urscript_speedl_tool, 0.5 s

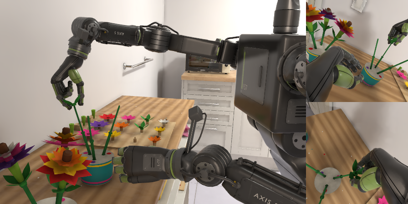R -227 202 813, 32 94 -8, -92 29 -27, 8, tips 15 29 125, 15 62 126, 7 43 73, -10 40 64, -22 39 58. L -52 289 642, -36 40 84, 93 16 32, 11, tips 15 -34 124, 21 -60 125, 4 -60 125, -12 -60 122, -28 -62 109. Base. Camera 419, 0 23 97, 100 -1 0

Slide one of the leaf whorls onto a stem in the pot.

speedl(in_tool([0.010, 0.002, 0.084, 0.00, 0.00, 0.00]), a=5) # right
rq_move(238) # right
set_thumb([0.000, 0.000, 0.000]) # right
set_index([0.000, 0.000, 0.000]) # right
set_middle([0.000, 0.000, 0.000]) # right
set_ring([0.000, 0.000, 0.000]) # right
set_little([0.000, 0.000, 0.000]) # right
speedl(in_tool([0.000, 0.000, 0.000, 0.00, 0.00, 0.00]), a=5) # left
rq_move(226) # left
set_thumb([0.000, 0.000, 0.000]) # left
set_index([0.000, 0.000, 0.000]) # left
set_middle([0.000, 0.000, 0.000]) # left
set_ring([0.000, 0.000, 0.000]) # left
set_little([0.000, 0.000, 0.000]) # left
set_base([0.000, 0.000, 0.000])
